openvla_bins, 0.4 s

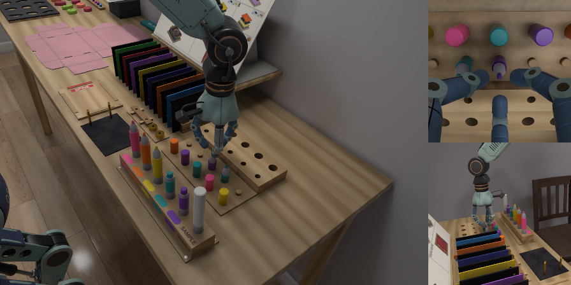R 0 8 749, -7 76 64, -12 -65 75, 27, tips 0 -21 146, 19 10 147, -18 11 146. Base. Camera 559, 6 -76 -64

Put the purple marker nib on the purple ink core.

127 137 135 128 128 128 48 128 128 128 128 128 128 128 128 128 128 128 128
